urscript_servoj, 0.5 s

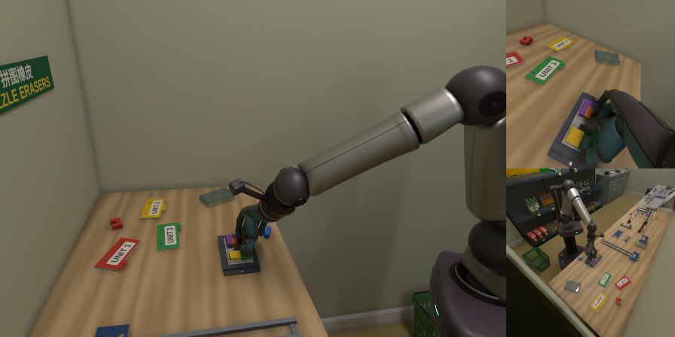R joints -26 28 -7 96 -38 37 110, 607 134 26, 22 28 -93, 58 -81 -11, 30, tips 15 15 107, 16 78 107, 6 44 74, -10 40 66, -21 39 60. Torso joints 546. Base. Camera 361 713 512, 32 -85 -41, -93 -37 4
servoj([-0.4574, 0.4832, -0.1301, 1.6784, -0.6623, 0.6445, 1.9123])
rq_move(175)
set_thumb([0.015, 0.015, 0.107])
set_index([0.016, 0.078, 0.107])
set_middle([0.006, 0.044, 0.074])
set_ring([-0.010, 0.040, 0.066])
set_little([-0.021, 0.039, 0.060])
set_torso([0.546])
set_base([0.000, 0.000, 0.0000])

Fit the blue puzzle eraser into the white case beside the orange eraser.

servoj([-0.5013, 0.4339, -0.1863, 1.7006, -0.6951, 0.7155, 2.0157])
rq_move(172)
set_index([0.015, 0.078, 0.108])
set_middle([0.006, 0.043, 0.073])
set_base([0.000, 0.000, -0.0001])
